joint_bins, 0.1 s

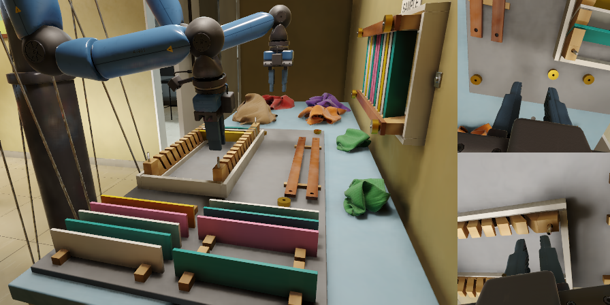R joints -9 3 96 12 -97 11, 450 -108 129, 0 21 -98, 0 -98 -21, 18. L joints 15 18 88 0 -107 -105, 527 339 194, 0 0 -100, -100 0 0, 32. Torso joints 831. Base. Camera 667 -728 328, -28 90 -32, 96 28 -3

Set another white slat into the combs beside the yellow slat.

136 133 121 122 128 119 48 128 128 128 128 128 128 86 128 128 128 128
